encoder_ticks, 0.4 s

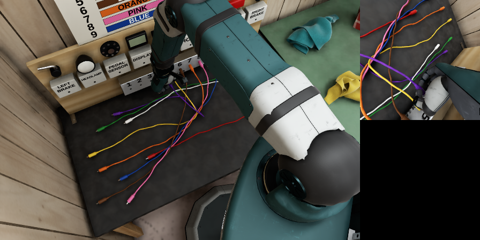R joints 35 77 81 8 -91, 490 -344 93, -18 -61 -77, 57 58 -59, 0, tips 16 36 106, 20 57 108, 7 45 63. Torso joints 935. Base. Camera 188 181 990, 21 -39 -90, -92 -39 -4
2448,2924,2967,2143,1014,0,16,36,106,20,57,108,7,45,63,935,0,0,2048

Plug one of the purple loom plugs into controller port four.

2440,3017,2804,2223,994,0,20,54,95,23,39,95,7,45,63,935,0,0,2048
